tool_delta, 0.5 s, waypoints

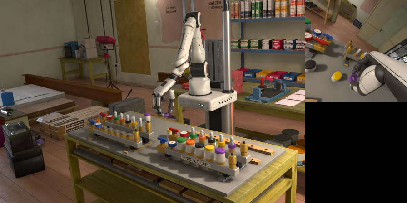R 27 590 1877, 1 100 1, -89 1 -45, 24, tips 21 43 177, 34 88 178, 8 89 178, -14 60 80, -31 59 72. Base. Camera 742, -2 27 96, 100 8 0

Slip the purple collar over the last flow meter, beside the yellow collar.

R518612457500500496485t502519494i498491497m500492497r499502499l501500500 B500500500
